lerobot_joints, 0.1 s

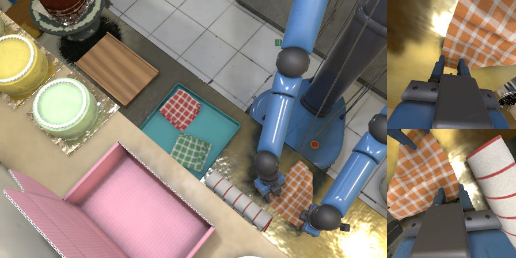R joints -28 40 32 20 -56 -54, 593 128 846, 12 39 -91, 96 -29 0, 35. L joints 7 26 59 0 -84 -80, 581 277 838, 0 0 -100, -96 -29 0, 34. Torso joints 776. Base. Camera 863 80 2078, -20 -26 -94, -69 72 -5
{"right_j1.pos": -27.8, "right_j2.pos": 39.6, "right_j3.pos": 32.4, "right_j4.pos": 20.3, "right_j5.pos": -56.4, "right_j6.pos": -54.4, "right_grip.pos": 37, "left_j1.pos": 7.0, "left_j2.pos": 25.8, "left_j3.pos": 58.6, "left_j4.pos": 0.1, "left_j5.pos": -84.2, "left_j6.pos": -80.3, "left_grip.pos": 36, "t1.pos": 775.6, "forward.pos": 0.0, "left.pos": 0.0, "turn_left.pos": 0.0}

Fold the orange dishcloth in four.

{"right_j1.pos": -27.8, "right_j2.pos": 40.3, "right_j3.pos": 30.3, "right_j4.pos": 20.6, "right_j5.pos": -55.1, "right_j6.pos": -54.9, "right_grip.pos": 37, "left_j1.pos": 7.0, "left_j2.pos": 25.8, "left_j3.pos": 58.3, "left_j4.pos": 0.1, "left_j5.pos": -83.8, "left_j6.pos": -80.3, "left_grip.pos": 36, "t1.pos": 775.6, "forward.pos": 0.0, "left.pos": -0.1, "turn_left.pos": 0.0}
